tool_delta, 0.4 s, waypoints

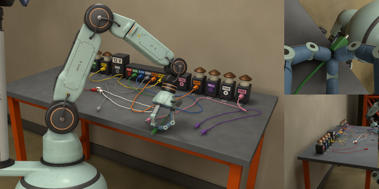R 66 568 1063, -28 86 -43, -96 -26 11, 5, tips 0 -10 132, 11 7 130, -7 5 133. Base. Camera 582, 1 37 93, 100 -2 0

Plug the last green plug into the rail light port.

R511507477500500500495t500504497i498499498m506495495 B500500500
